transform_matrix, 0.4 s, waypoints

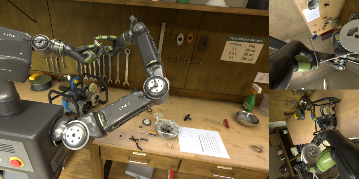R 419 -170 549, -25 97 -1, 55 13 -83, 61, tips 13 7 124, 24 83 125, 6 84 125, -10 43 56, -22 41 51. L 303 -219 570, 30 -84 46, 2 49 87, 0, tips 15 -42 126, 24 -50 125, 6 -48 125, -10 -42 57, -22 -41 52. Camera -355 -447 770, 86 9 -50, 14 -99 7
right matrix: 0.799 0.547 -0.251 0.419 0.213 0.133 0.968 -0.170 0.563 -0.827 -0.010 0.549; gripper: 0.061; thumb: 0.013 0.007 0.124; index: 0.024 0.083 0.125; middle: 0.006 0.084 0.125; ring: -0.010 0.043 0.056; little: -0.022 0.041 0.051
left matrix: 0.955 0.019 0.295 0.303 0.249 0.486 -0.838 -0.219 -0.160 0.874 0.459 0.570; gripper: 0.000; thumb: 0.015 -0.042 0.126; index: 0.024 -0.050 0.125; middle: 0.006 -0.048 0.125; ring: -0.010 -0.042 0.057; little: -0.022 -0.041 0.052

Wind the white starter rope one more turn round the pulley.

right matrix: 0.800 0.546 -0.250 0.419 0.213 0.132 0.968 -0.169 0.562 -0.827 -0.011 0.549; gripper: 0.046; thumb: 0.016 0.028 0.122; index: 0.023 0.073 0.124; middle: 0.006 0.072 0.123
left matrix: 0.948 0.053 0.313 0.302 0.248 0.494 -0.834 -0.220 -0.199 0.868 0.455 0.575; thumb: 0.016 -0.055 0.122; index: 0.022 -0.043 0.124; middle: 0.006 -0.045 0.124; little: -0.021 -0.041 0.052
